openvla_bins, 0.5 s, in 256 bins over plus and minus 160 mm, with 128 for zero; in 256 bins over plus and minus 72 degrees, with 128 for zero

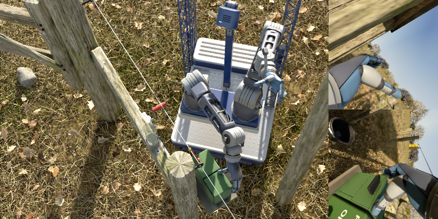R 276 306 1996, -36 62 70, 50 76 -42, 81, tips -5 -13 99, 18 85 106, 3 86 105, -10 85 102. L 384 -71 1723, -58 45 -68, -81 -44 39, 81, tips 13 10 103, 18 -89 104, 3 -89 105, -11 -90 102. Camera 2888, -9 -45 -89

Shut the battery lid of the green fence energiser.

128 123 120 128 129 128 221 138 135 128 128 128 128 128 128 128 128 128 128 128 128 128 128 128 128 255 128 128 128 128 128 128 128 128 128 128 128 128
